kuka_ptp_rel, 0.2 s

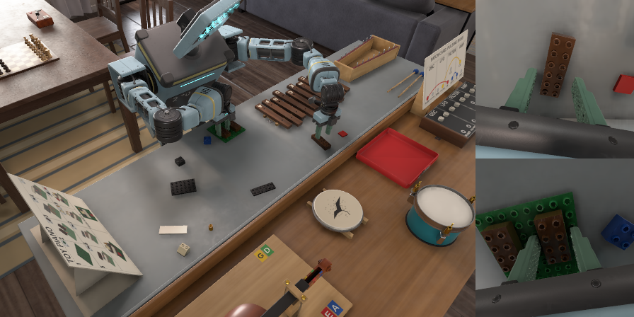R joints 128 9 -95 122 -89 83 107, 324 23 27, 0 1 -100, 11 -99 -1, 40. L joints 133 41 -102 70 98 -86 21, 635 328 56, 0 0 -100, 14 99 0, 46. Torso joints 291. Base. Camera 1292 -659 1039, -55 44 -71, 62 79 0

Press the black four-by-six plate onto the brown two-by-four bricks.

R: PTP_REL {A1 2.34, A2 1.82, A3 2.05, A4 0.81, A5 3.33, A6 0.93, A7 -2.63}
R: GRIP(47.4)
L: PTP_REL {A1 -0.15, A2 -0.01, A3 -0.05, A4 0.05, A5 -0.04, A6 0.12, A7 0.06}
SET_torso({t1 1.4})
